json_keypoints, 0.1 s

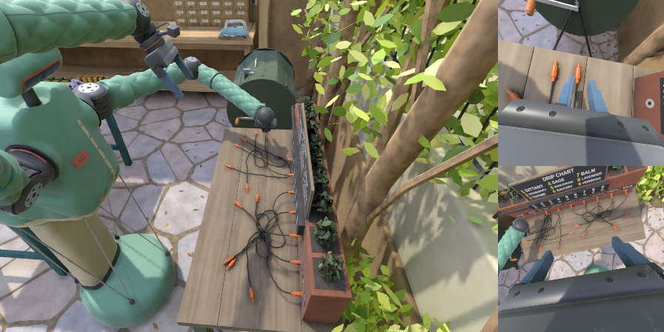R 555 35 1381, 50 0 -87, 1 -100 0, 110. L 799 559 861, 3 62 -79, 100 -5 0, 26. Base. Camera 817 -717 1761, -7 73 -68, 100 8 -1
{"right": {"points": [495.1, 35.1, 1484.7, 554.8, 100.2, 1380.6, 555.6, -29.8, 1380.9]}, "left": {"points": [796.0, 484.5, 955.0, 822.2, 557.4, 860.5, 776.6, 559.6, 860.6]}, "base": [0.0, 0.0, 0.000]}

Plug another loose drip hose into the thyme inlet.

{"right": {"points": [494.7, 34.6, 1484.9, 554.3, 99.9, 1380.9, 555.1, -30.1, 1381.0]}, "left": {"points": [799.4, 497.5, 954.7, 819.0, 572.4, 860.2, 773.4, 570.6, 860.3]}, "base": [0.1, 0.0, 0.000]}
